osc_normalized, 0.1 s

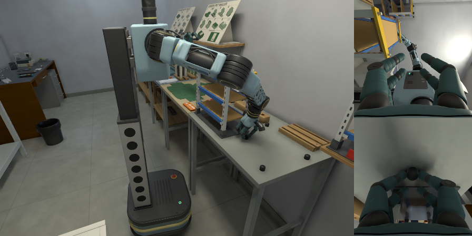R 483 -203 800, -4 26 -97, -98 -18 -1, 20, tips 18 -19 130, 19 17 130, -19 17 130, -19 -17 130. L 330 254 1220, 17 -99 -1, -3 -2 100, 31, tips 19 23 131, 19 -23 131, -19 -23 131, -19 23 130. Base. Camera -7 -956 1350, 15 87 -47, 98 -19 -3

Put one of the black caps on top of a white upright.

[0.000, 0.000, 0.000, 0.000, 0.000, 0.000, 0.98, 0.000, 0.000, 0.000, 0.000, 0.000, 0.000, 0.000, 0.000, 0.000, 0.000, 0.000, 0.000, 0.000, 0.000, 0.000, 0.000, 0.000, 0.000, 0.46, 0.000, 0.000, 0.000, 0.000, 0.000, 0.000, 0.000, 0.000, 0.000, 0.000, 0.000, 0.000, 0.000, 0.000, 0.000]
